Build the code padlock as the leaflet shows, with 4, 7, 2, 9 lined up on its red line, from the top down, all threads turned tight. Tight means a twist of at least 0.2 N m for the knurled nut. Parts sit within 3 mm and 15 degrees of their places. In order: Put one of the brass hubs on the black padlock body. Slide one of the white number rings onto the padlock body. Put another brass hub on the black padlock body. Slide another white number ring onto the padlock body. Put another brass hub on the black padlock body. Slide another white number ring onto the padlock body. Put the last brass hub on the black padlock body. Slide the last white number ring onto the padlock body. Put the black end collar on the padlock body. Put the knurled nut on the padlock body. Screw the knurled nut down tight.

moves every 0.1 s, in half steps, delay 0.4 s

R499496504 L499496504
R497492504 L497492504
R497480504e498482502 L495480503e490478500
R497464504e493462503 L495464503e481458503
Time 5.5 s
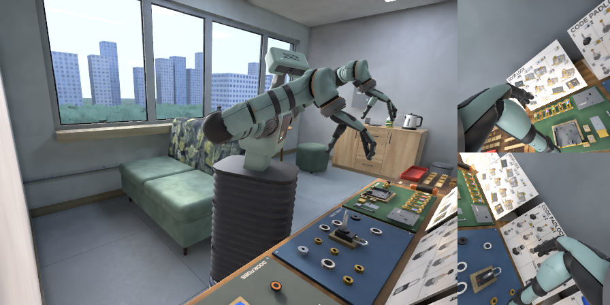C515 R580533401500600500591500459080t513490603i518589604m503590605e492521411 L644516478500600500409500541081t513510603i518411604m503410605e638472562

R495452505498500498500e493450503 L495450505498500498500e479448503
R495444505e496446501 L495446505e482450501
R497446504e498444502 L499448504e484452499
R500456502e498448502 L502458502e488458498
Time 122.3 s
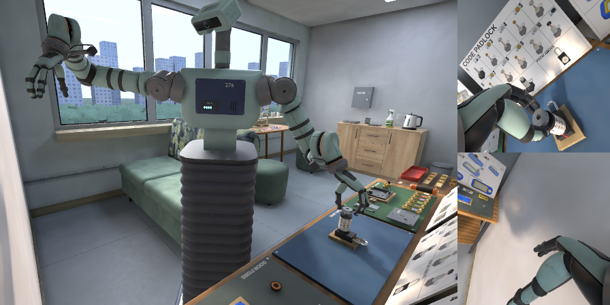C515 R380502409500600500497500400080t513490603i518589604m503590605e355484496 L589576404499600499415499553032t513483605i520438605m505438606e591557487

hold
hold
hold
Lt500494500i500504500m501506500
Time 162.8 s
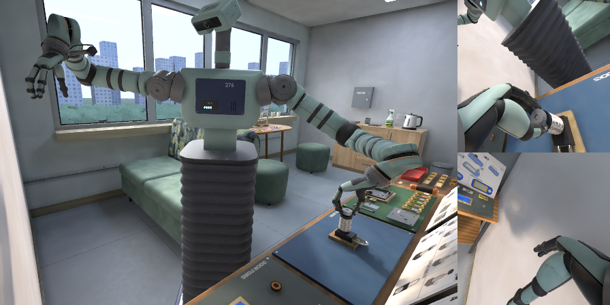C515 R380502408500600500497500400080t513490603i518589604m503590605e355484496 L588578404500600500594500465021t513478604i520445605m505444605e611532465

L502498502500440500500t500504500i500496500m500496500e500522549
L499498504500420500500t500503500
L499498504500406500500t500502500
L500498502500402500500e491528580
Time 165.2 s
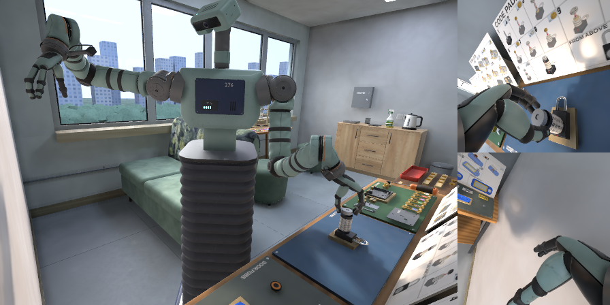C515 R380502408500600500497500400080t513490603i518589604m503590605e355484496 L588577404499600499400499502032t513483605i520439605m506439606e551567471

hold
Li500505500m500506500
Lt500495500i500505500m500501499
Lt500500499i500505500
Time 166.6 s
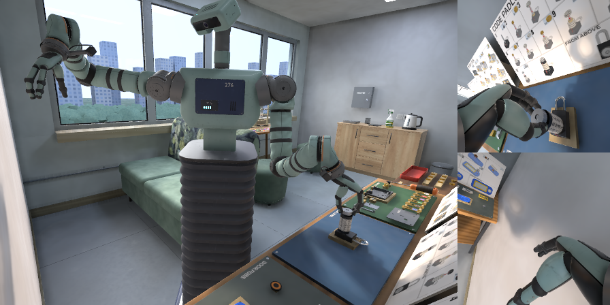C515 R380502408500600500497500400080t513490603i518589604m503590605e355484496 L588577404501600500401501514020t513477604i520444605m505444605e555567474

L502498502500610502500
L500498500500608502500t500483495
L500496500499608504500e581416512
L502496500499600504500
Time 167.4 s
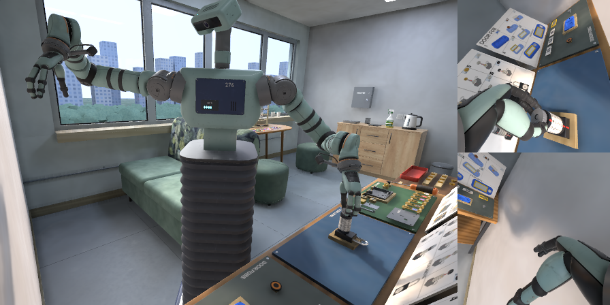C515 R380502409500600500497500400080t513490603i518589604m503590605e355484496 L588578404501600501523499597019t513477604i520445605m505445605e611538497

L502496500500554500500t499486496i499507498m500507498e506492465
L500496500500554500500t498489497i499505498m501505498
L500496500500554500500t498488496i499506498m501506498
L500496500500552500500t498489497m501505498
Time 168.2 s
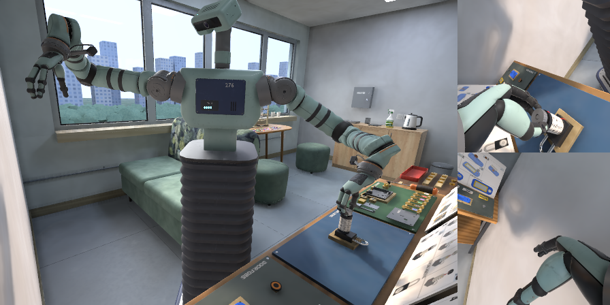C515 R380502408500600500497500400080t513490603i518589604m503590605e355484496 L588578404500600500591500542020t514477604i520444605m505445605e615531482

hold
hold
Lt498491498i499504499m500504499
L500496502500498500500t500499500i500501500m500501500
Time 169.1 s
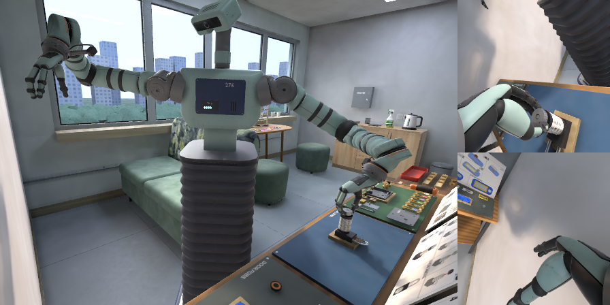C515 R380502408500600500497500400080t513490603i518589604m503590605e355484496 L588578404500600500597500523021t515478605i520444605m506444606e615530478

L500498502500402500500e493512568
L499496504498394500500t499502500e485518562
L499498504498394500500e474534548
L500498502498394500500
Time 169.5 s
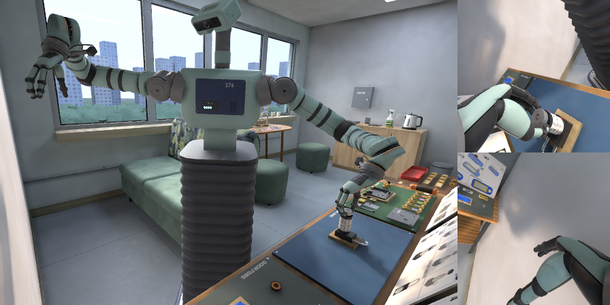C515 R380502408500600500497500400080t513490603i518589604m503590605e355484496 L588578404500600501589500545026t514480605i520442605m506442606e615531484

L500498500500396498500e444568507
L500496498500410498500
L500496498498430498500
L500498500498460498500
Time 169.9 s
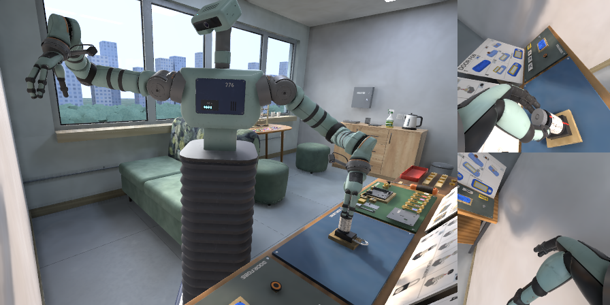C515 R380502409500600500497500400080t513490603i518589604m503590605e355484496 L588578404499600501523499597032t513483605i520439605m506438606e610539498

hold
hold
hold
hold
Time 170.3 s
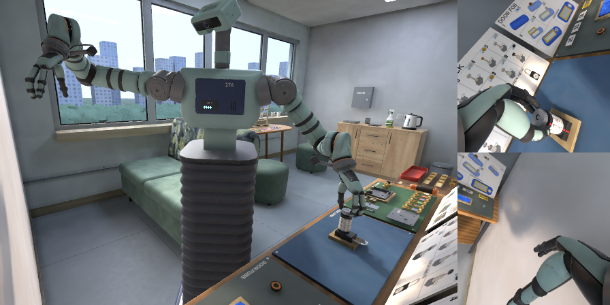C515 R380502409500600500497500400080t513490603i518589604m503590605e355484496 L588577404499600500466500594032t513483605i520439605m506438606e601549496

hold
L500500500
hold
hold
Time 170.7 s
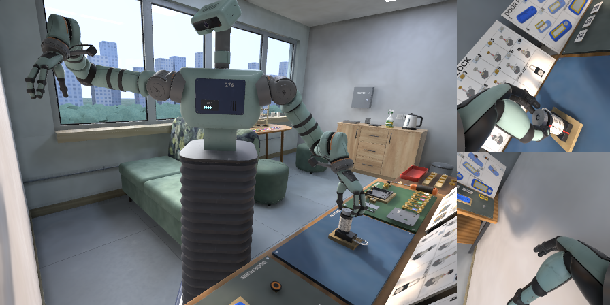C515 R380502409500600500497500400080t513490603i518589604m503590605e355484496 L588577404500600500461500592032t513483605i520439605m506438606e599550496

L502498502
hold
Lt500496500i500503500m500504500
Lt500493500i500505500m500506500
L500500500i500505500
Lt499494500i500505500m500506500
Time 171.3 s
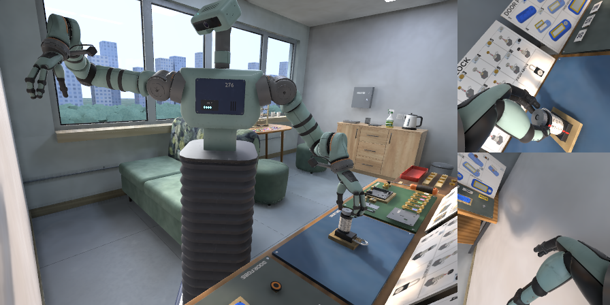C515 R380502409500600500497500400080t513490603i518589604m503590605e355484496 L588578404500600500461500592032t513483605i520439605m506438606e599550496

Lt500500499i500505500m500506499
Lt500499499i500501500m500502499
Lt501487496i499505498m500506497
L502498502t502475491i498510496m499510495
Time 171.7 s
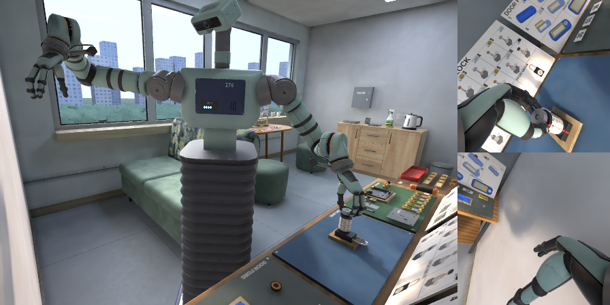C515 R380502409500600500497500400080t513490603i518589604m503590605e355484496 L588578404500600500461500592024t513479605i520442605m506443606e599550496

Lt503467487i498514495m499515494
Lt503469487
L500498500502502500500m499514494
L502498500500514500500i497514495
L502496500500528500500
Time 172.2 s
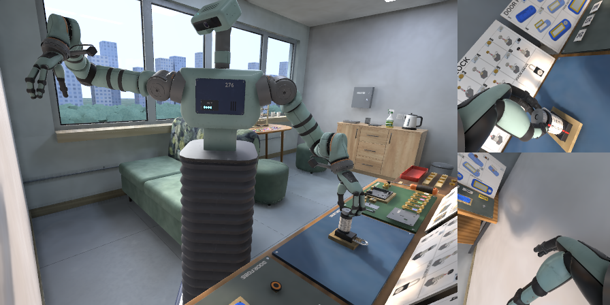C515 R380502409500600500497500400080t513490603i518589604m503590605e355484496 L588578404500600500461500592019t513477604i520445605m505445605e599550496

L502496500500536500500
L502498500500538502500
L502498500500540502500
L500496500500540500500t498471488i498516495
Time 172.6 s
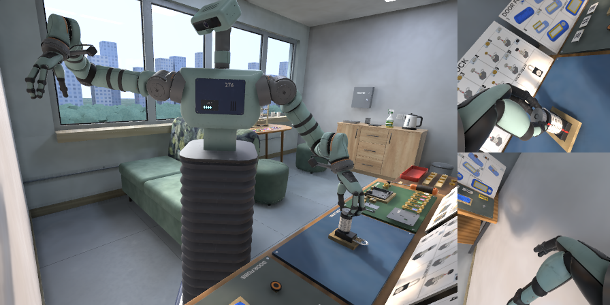C515 R380502409500600500497500400080t513490603i518589604m503590605e355484496 L588578404500600500465500594018t513476604i521445605m504445605e600549496

L500496500500540500500
L500496500500540500500
L500496500500540500500t495472488i499517494
L500498500500540502500e517478493
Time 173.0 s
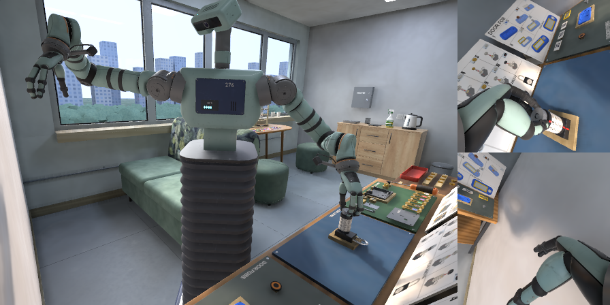C515 R380502409500600500497500400080t513490603i518589604m503590605e355484496 L588578404500600500493500600018t517476604i519444605m503447605e607542498

L500498500500540502500
L500496502500540500500t493472487m502512494
L500496500500540500500
L498496500500538500500
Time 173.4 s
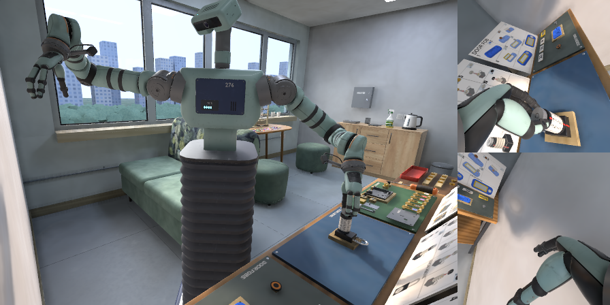C515 R380502409500600500497500400080t513490603i518589604m503590605e355484496 L588578404501600500523500597017t518475604i519443605m503447605e612535497

L498496502500534500500
L500496502500530500500t492472487
L500496502500526500500
L500498502500524500500t493472488i498513496
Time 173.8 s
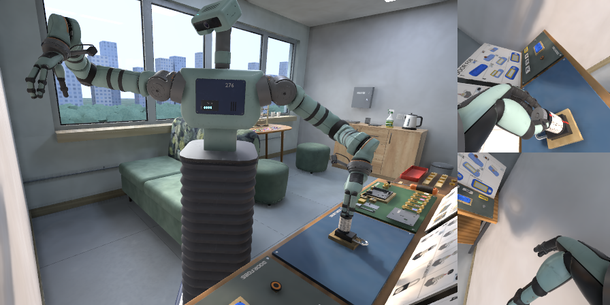C515 R380502409500600500497500400080t513490603i518589604m503590605e355484496 L588578404500600500550500586018t518476604i520444605m504447605e615531494

L502498500500516500500
L502498500
hold
Lt492472488m499515494
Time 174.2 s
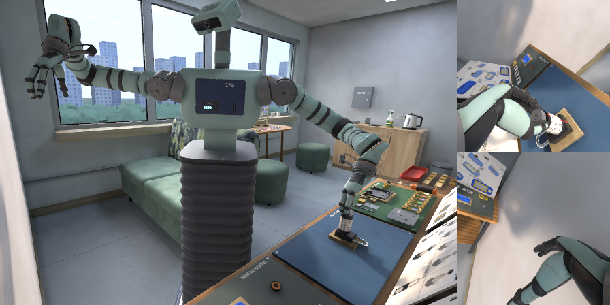C515 R380502409500600500497500400080t513490603i518589604m503590605e355484496 L588578404500600500568500573017t516475604i520446605m505444605e616529491

hold
Le513472494
Le529440487
Lt491472487m501516493e532424481
Le526422476
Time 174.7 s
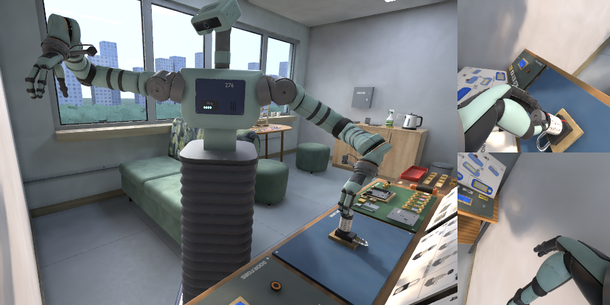C515 R380502409500600500497500400080t513490603i518589604m503590605e355484496 L588578404500600500573500568017t516475604i520447605m505444605e617529490

Lt494473488i498511496e519428471
Lt495487495i499505498m500508497e512450480
L502500500500500500500t503500500i500497501m499501500
L502500498500496500500t504502500i501494501m499500500
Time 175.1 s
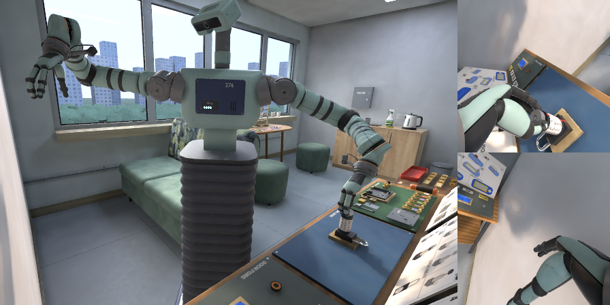C515 R380502409500600500497500400080t513490603i518589604m503590605e355484496 L588578404500600500573500568017t515475604i520447605m504444605e621519488

L502500500502494500500t503502500i501494501m499499500e499506504
L502492500500490500500t501502500i500496500m499498500e501496506
L502478500500484500500t500503500i500496500m499497500
L501464506500472500500t499510500i500491500m499492499
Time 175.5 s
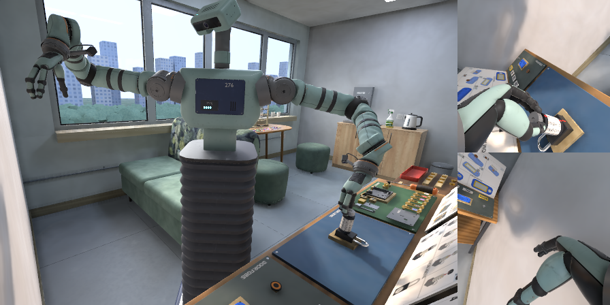C515 R380502409500600500497500400080t513490603i518589604m503590605e355484496 L588577404500600500573500569018t512476604i519449604m506443606e624507484

L500456514500458500500t499515500i500484501m500487500
L495458530500446500500t499512500i500487501m500490500
L488466545502438500500t499507500i500493500m501495500e500446535
Re500500500 L483470552502434502500e500504559
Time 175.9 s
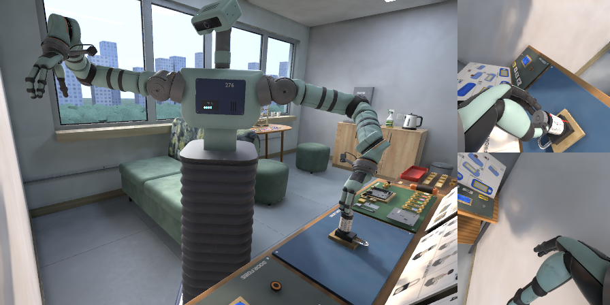C515 R380502408500600500497500400080t513490603i518589604m503590605e355484496 L588576404500600500567500574024t514479604i520443605m505441606e625505485

L489470553500430500500e498546573
L496472550498434498500e496546562
L497476544498442498500e496522534
L496480534500454500500e497510516
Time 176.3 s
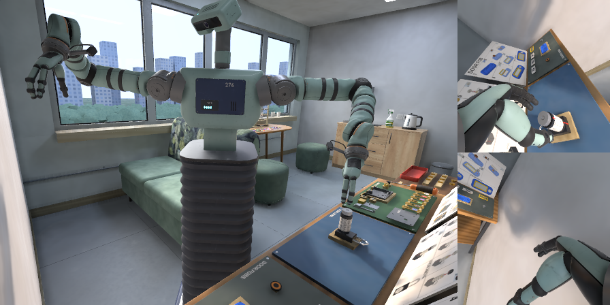C515 R380502408500600500497500400080t513490603i518589604m503590605e355484496 L587568410500600501534499594050t513492604i520429606m505429606e626490489

L500486522500468498500e504442476
L500492512502482498500e503402446
L497498504e500438462
Le500484488
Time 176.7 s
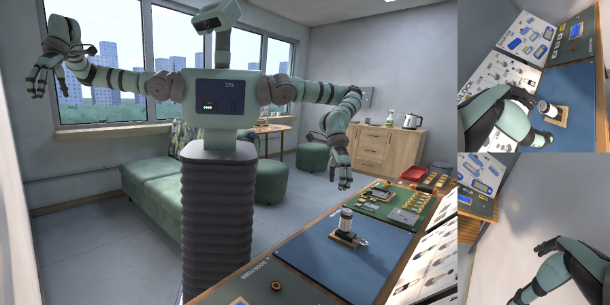C515 R380502409500600500497500400080t513490603i518589604m503590605e355484496 L585562421500600500486500599050t513493604i520430605m506430605e625497501

hold
hold
hold
hold
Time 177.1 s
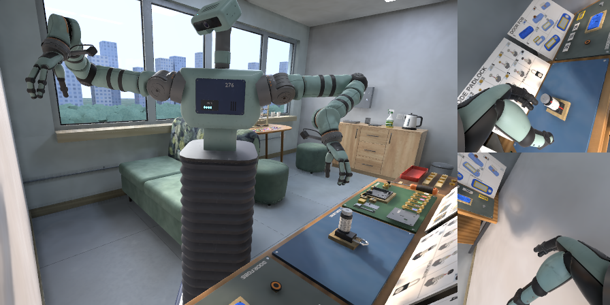C515 R380502408500600500497500400080t513490603i518589604m503590605e355484496 L584560424500600500471500596050t513493604i520430605m506430605e625485495

hold
hold
hold
L500498502
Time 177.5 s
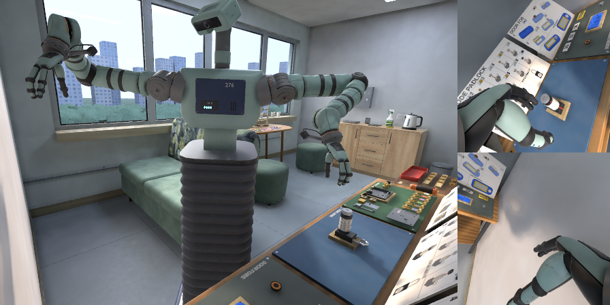C515 R380502409500600500497500400080t513490603i518589604m503590605e355484496 L585560424500600500471500596050t513493604i520430605m506430605e625485495

hold
hold
hold
hold
hold
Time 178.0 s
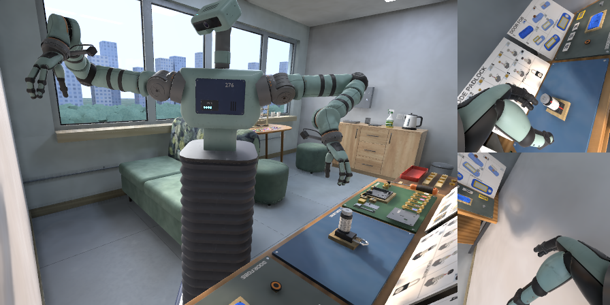C515 R380502409500600500497500400080t513490603i518589604m503590605e355484496 L585560424500600500471500596050t513493604i520430605m506430605e625485495

hold
hold
hold
hold
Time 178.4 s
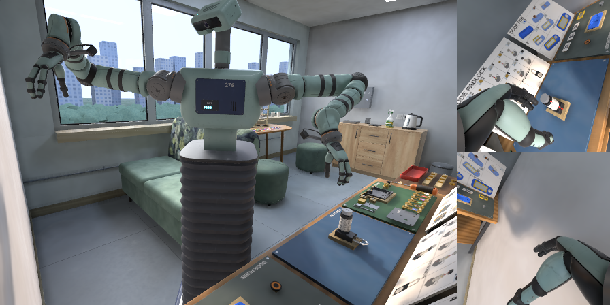C515 R380502409500600500497500400080t513490603i518589604m503590605e355484496 L585560424500600500471500596050t513493604i520430605m506430605e625485495

hold
hold
hold
hold
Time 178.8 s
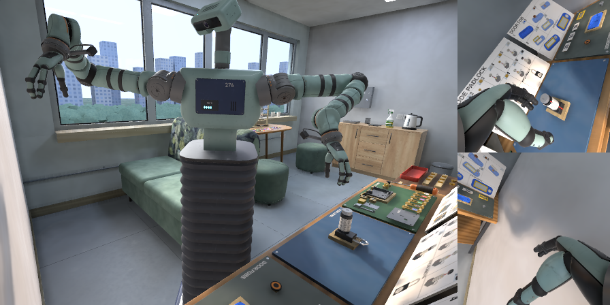C515 R380502409500600500497500400080t513490603i518589604m503590605e355484496 L585560424500600500471500596050t513493604i520430605m506430605e625485495

done
